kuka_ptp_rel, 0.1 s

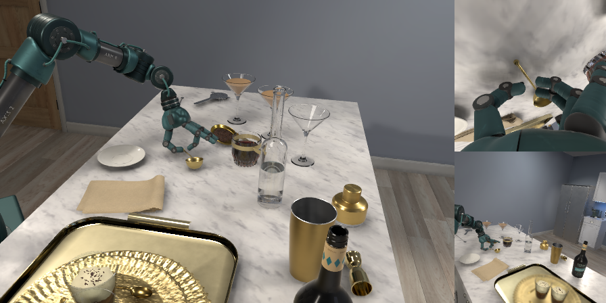R joints -11 37 88 40 46 16, 653 -47 21, 11 -43 -90, 78 -52 34, 15, tips 0 -17 128, 35 101 131, 12 16 130, -12 16 130, -35 101 130. Camera 89 -1104 645, 50 73 -46, 83 -55 3

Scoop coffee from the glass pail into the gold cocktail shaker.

PTP_REL {A1 0.90, A2 -0.98, A3 1.16, A4 -2.61, A5 -1.04, A6 -1.99}
GRIP(12.3)
SET_ring({ring_x 0.0, ring_y -1.0, ring_z 0.3})
